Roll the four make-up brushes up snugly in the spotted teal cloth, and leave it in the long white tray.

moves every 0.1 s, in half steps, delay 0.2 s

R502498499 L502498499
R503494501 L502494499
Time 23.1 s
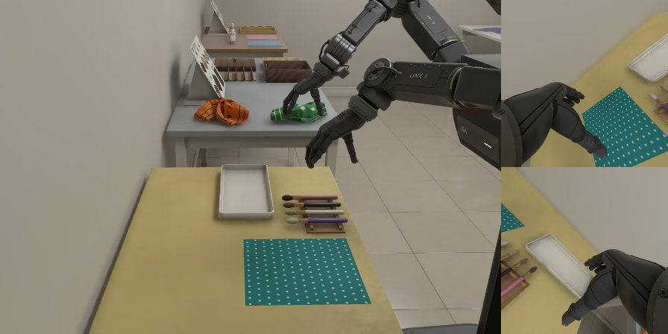C524 R540612598500600500401500488081t513490603i518589604m503590605r489590602l476588586e614536646 L545609501500600500599500512081t513510603i518411604m503411605r489410602l476412586e611556440

R503484501e497484499 L502482499e498486501
R503472501e497474499 L503472501e498474501
R503470501e496470498 L503470501e498470501
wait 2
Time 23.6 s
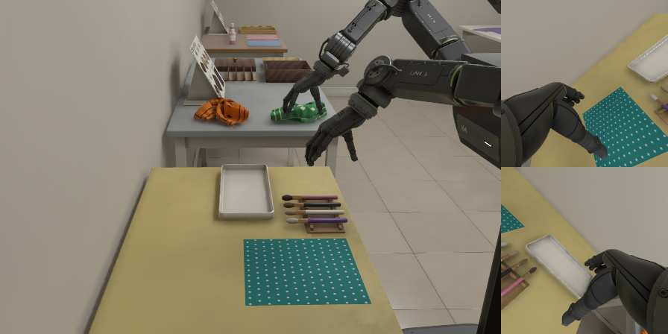C524 R540610598500600500401500488081t513490603i518589604m503590605r489590602l476588586e615534646 L545607501500600500599500512081t513510603i518411604m503411605r489410602l476412586e611555440

R502496499
hold
hold
hold
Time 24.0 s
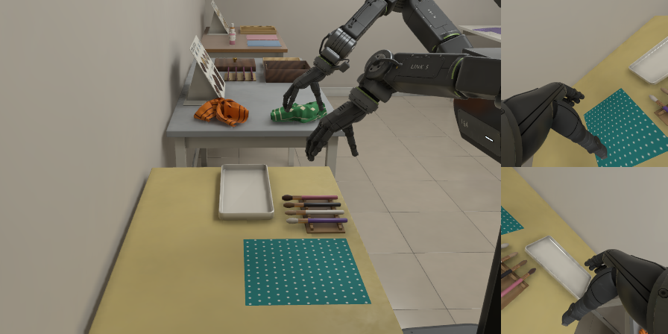C524 R540608598500600500401500488081t513490603i518589604m503590605r489590602l476588586e614531646 L545605501500600500599500512081t513510603i518411604m503411605r489410602l476412586e611552440

B502504499
B506514496
B513527493
B519540490
B523550488
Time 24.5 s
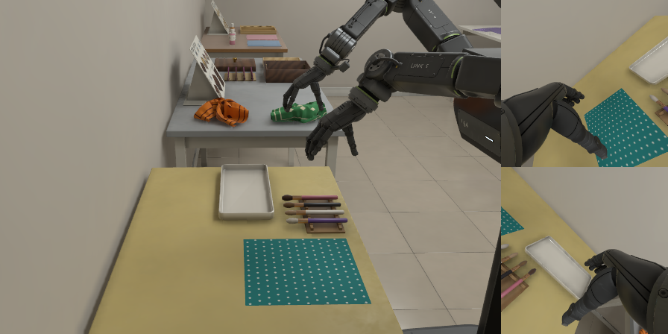C524 R539608597500600499401500489081t513490603i518589604m503590605r489590602l476588586e614531644 L545604500500600499599500511081t513510603i518411604m503411605r489410602l476412586e610552438

B526556486
B528558485
B527558485
B525554486
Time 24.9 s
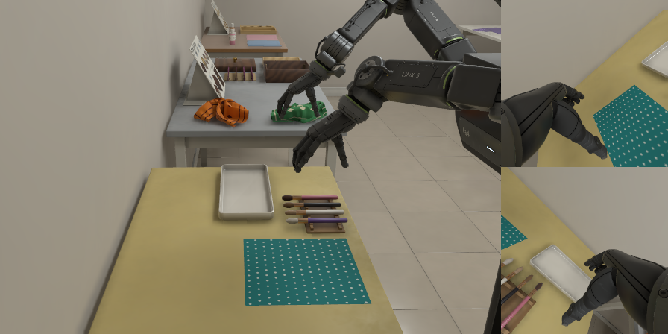C524 R534608580500600500400500492081t513490603i518589604m503590605r489590602l476588586e610531626 L536605483500600500600500508081t513510603i518411604m503411605r489410602l476412586e600552420

B522547488
B518537491
B512525494
B505512497
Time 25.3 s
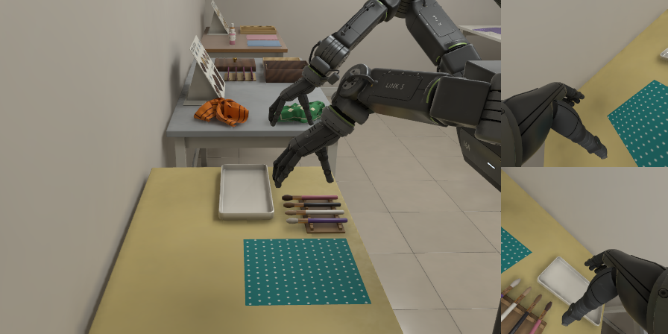C524 R527608561500600500400500496081t513490603i518589604m503590605r489590602l476588586e605531602 L525605464500600500600500504081t513510603i518411604m503411605r489410602l476412586e585552397

hold
hold
hold
hold
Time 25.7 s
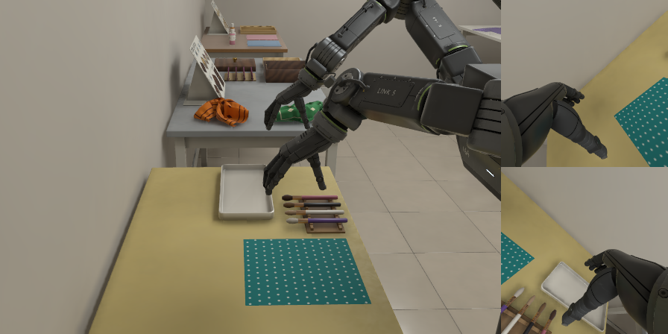C524 R526608558500600500400500497081t513490603i518589604m503590605r489590602l476588586e605532600 L523604461500600500600500503081t513510603i518411604m503411605r489410602l476412586e583552395

hold
hold
hold
hold
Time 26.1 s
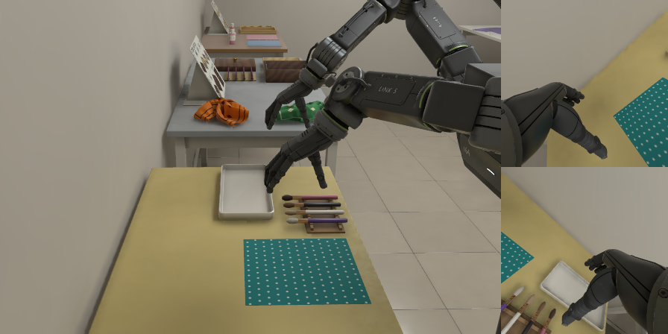C524 R525608558500600500400500497081t513490603i518589604m503590605r489590602l476588586e604531599 L522605461500600500600500503081t513510603i518411604m503411605r489410602l476412586e583552395

hold
Rr500495501l500499500
Ri501500500m501500500r500472498l501485506
Ri502500500m502500500r501448478l504459500
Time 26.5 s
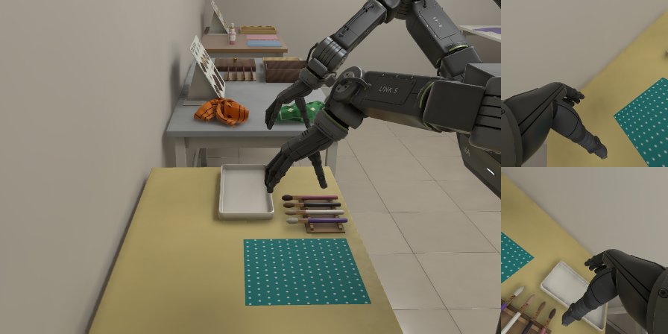C524 R526608558500600500400500497081t513490603i518589604m503590605r489590602l476588586e604531599 L523604461500600500600500503081t513510603i518411604m503411605r489410602l476412586e583552395

Rr502453460l506447479
Rr501474458l504463462
Rr501493477l501486466
Rr500499493l501499484
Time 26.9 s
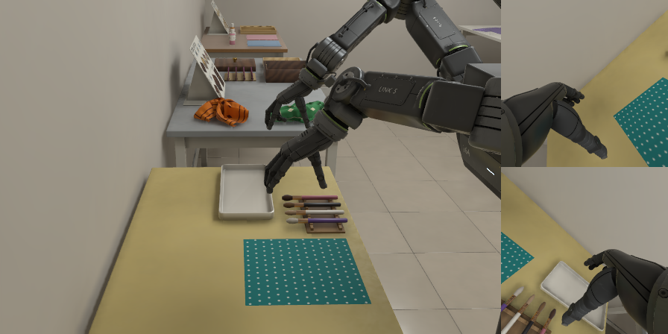C524 R526608558500600500400500497081t513490603i519589604m505590605r491540582l481547586e604531599 L523604461500600500600500503081t513510603i518411604m503411605r489410602l476412586e583552395

Rr500500496l501500495
R503498501l501500497
R503496512503500501500
R505492533506502501500
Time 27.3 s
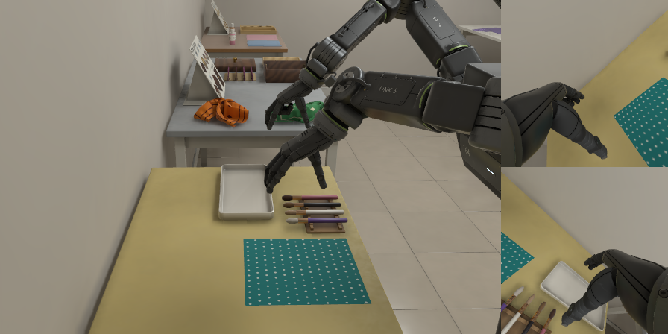C524 R526608558500600500400500497081t513489603i520589604m505590605r491533558l482532552e604531599 L523604461500600500600500503081t513510603i518411604m503411605r489410602l476412586e583552395

R507486562508504502500e528502518
R515482593512508500500e545504526
R523482621513508498500e562510533
R538484642516508495500e576520544
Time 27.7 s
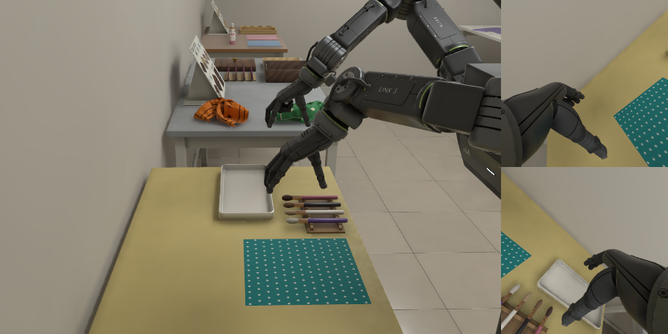C524 R526607564500600503400500498081t513489603i520589604m505590605r491533556l482532550e608532602 L523604461500600500600500503081t513510603i518411604m503411605r489410602l476412586e583552395

R551492655513506491500e586530549
R567506659511502488500e593546554
R580526649506496484500e594562556
R587548630500486478500e586580556
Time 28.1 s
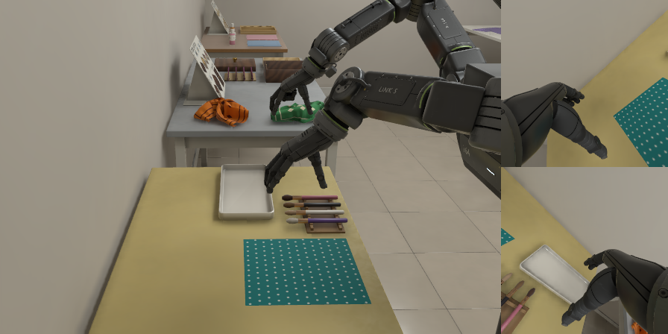C524 R531605585502600509400502502081t513489603i520589604m505590605r491533556l482532550e622536609 L523604461500600500600500503081t513510603i518411604m503411605r489410602l476412586e583552395

R589570600494474476500e574598555
R583590565488460474500e557612551
R571604525483446478500e537622545
R553610487479432483500e515626538
